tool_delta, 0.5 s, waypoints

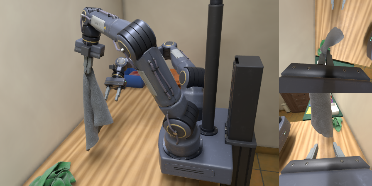R -181 572 1203, -23 57 -79, -96 0 28, 50. L -238 337 1000, -25 97 7, 93 26 -27, 3. Base. Camera 809, -2 41 91, 100 5 0

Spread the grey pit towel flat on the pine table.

L500500500500500500497 B500500500
